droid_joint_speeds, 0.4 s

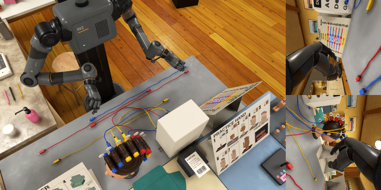R joints -5 45 -55 133 -50 -91 39, 409 -219 187, 35 -68 -65, 93 20 29, 12, tips 17 26 123, 25 66 125, 6 44 75, -13 40 67. L joints -35 27 -7 121 -46 -40 27, 417 428 124, 29 71 -65, -95 15 -27, 12, tips 16 -27 124, 25 -66 125, 6 -44 75, -13 -40 67. Torso joints 710. Camera 1031 -274 1196, -45 29 -84, 56 83 -1

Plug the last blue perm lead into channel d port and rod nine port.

[-0.22, -0.71, 0.05, -0.71, -0.34, -0.36, 0.21, 0.87, 0.000, 0.000, 0.000, 0.000, 0.000, 0.000, 0.000, 0.000, 0.000, 0.000, 0.000, 0.000, -0.03, -0.17, 0.22, -0.15, -0.01, -0.36, 0.12, 0.88, 0.000, 0.000, 0.000, 0.000, 0.000, 0.000, 0.000, 0.000, 0.000, 0.000, 0.000, 0.000, 0.001]
